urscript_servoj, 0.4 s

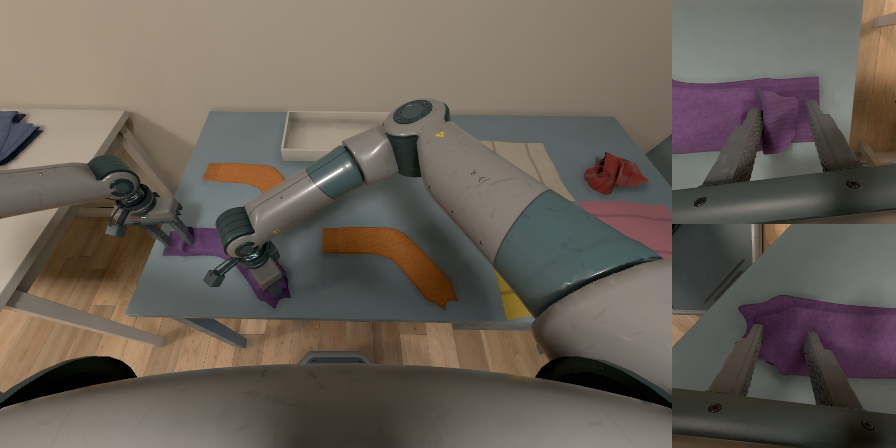R joints 77 -10 -113 101 -107 73 -12, 361 168 841, 0 0 -100, 78 62 0, 48. L joints 76 69 -107 109 75 -63 50, 485 442 842, 0 -1 -100, -9 100 -1, 51. Torso joints 799. Base. Head 0 58. Camera 125 4 1510, 53 0 -85, 0 -100 0
servoj([1.3437, -0.1788, -1.9666, 1.7657, -1.8718, 1.2769, -0.2049]) # right
rq_move(160) # right
servoj([1.3331, 1.1972, -1.8740, 1.8956, 1.3024, -1.1065, 0.8668]) # left
rq_move(154) # left
set_torso([0.799])
set_base([0.000, 0.000, 0.0000])
set_head([0.0004, 1.0115])

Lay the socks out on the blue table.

servoj([1.4376, -0.1367, -1.8757, 1.7587, -1.7588, 1.3171, -0.2994]) # right
servoj([1.4201, 1.1547, -1.8033, 1.8372, 1.4101, -1.2304, 0.8086]) # left
set_head([0.0023, 1.0109])
